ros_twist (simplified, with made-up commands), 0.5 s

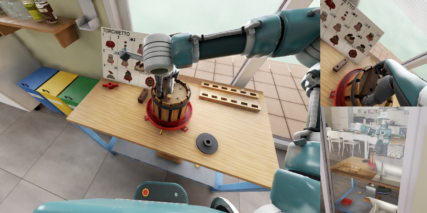R 488 13 218, 0 1 -100, 97 -24 0, 89, tips 15 -3 124, 21 100 125, 4 101 125, -13 93 121, -27 93 108. Base. Camera 126 2 574, 58 4 -81, 6 -100 0

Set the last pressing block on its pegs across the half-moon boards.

twist: {linear: {x: 0.000, y: 0.000, z: 0.090}, angular: {x: 0.00, y: 0.00, z: 0.00}}
gripper: {position: 0.096}
thumb: {thumb_x: 0.000, thumb_y: -0.016, thumb_z: -0.002}
index: {index_x: 0.000, index_y: 0.012, index_z: 0.000}
middle: {middle_x: 0.000, middle_y: 0.010, middle_z: 0.000}
ring: {ring_x: 0.000, ring_y: 0.024, ring_z: 0.000}
little: {little_x: -0.002, little_y: 0.022, little_z: -0.011}
cmd_vel: {linear: {x: 0.000, y: 0.000}, angular: {z: 0.000}}
